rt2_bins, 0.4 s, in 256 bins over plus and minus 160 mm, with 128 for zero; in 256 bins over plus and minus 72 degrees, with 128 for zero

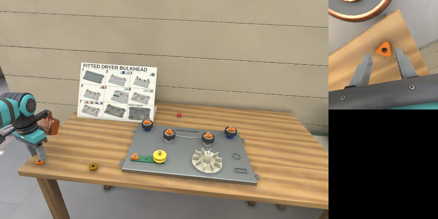R 328 126 43, 0 0 -100, -2 100 0, 44. Camera 29 -547 595, 78 36 -50, 44 -90 4

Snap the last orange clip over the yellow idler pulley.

0 129 128 112 129 128 128 153
